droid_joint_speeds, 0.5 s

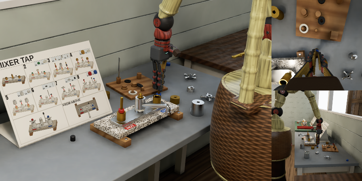R joints -8 18 43 96 0 23 -2, 513 70 69, -1 0 -100, 18 -98 0, 6. Torso joints 294. Base. Camera -808 1242 810, 72 -57 -40, -60 -80 4

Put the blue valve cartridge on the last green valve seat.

[0.00, -0.08, -0.03, 0.04, 0.00, 0.07, 0.00, 1.00, 0.000, 0.000, 0.000, 0.000]
